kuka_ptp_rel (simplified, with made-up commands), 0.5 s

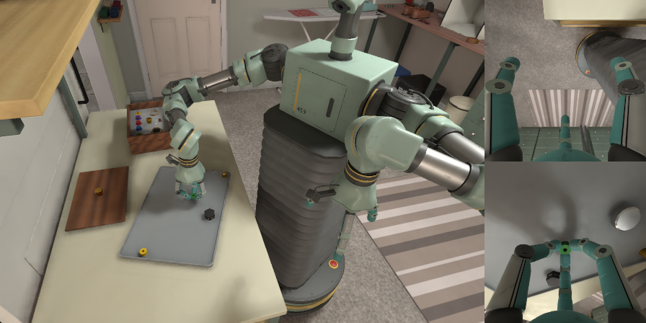R joints 65 41 -76 110 -147 115 46, 454 -188 28, 0 0 -100, -95 31 0, 15, tips 0 -16 146, 14 7 146, -13 7 146. L joints 102 60 -82 129 -117 124 -62, 363 270 240, 0 0 -100, 0 -100 0, 142, tips 0 82 147, 71 -41 147, -71 -41 147. Torso joints 390. Base. Camera 802 389 764, -53 -53 -66, -72 69 3

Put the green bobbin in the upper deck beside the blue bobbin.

R: PTP_REL {A1 5.60, A2 10.85, A3 0.03, A4 2.52, A5 7.22, A6 -0.51, A7 -16.01}
R: GRIP(0.3)
R: SET_thumb({thumb_x 0.0, thumb_y -1.0, thumb_z 0.5})
R: SET_index({index_x 1.0, index_y 0.5, index_z 1.0})
R: SET_middle({middle_x -1.5, middle_y 0.5, middle_z 1.0})
